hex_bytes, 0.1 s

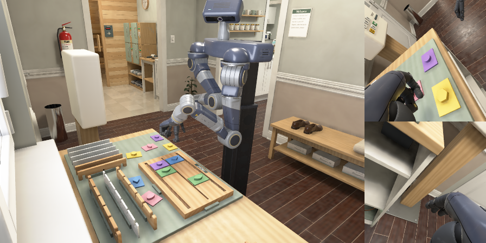R -38 662 1454, 0 100 0, -94 0 -33, 96, tips 15 -12 123, 21 106 124, 4 106 125, -13 107 122, -28 104 102. L -55 519 1043, -7 99 -8, 67 -2 -74, 25, tips 16 -19 106, 17 -75 107, 6 -43 74, -10 -41 66, -21 -39 60. Base. Camera 1448, 0 37 93, 100 -1 0

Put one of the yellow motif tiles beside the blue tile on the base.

80080080080080080000080080080080080080080080080080080080080080080084279284981F7F4882BC8800800800800800800800800800800800800800800800800800800
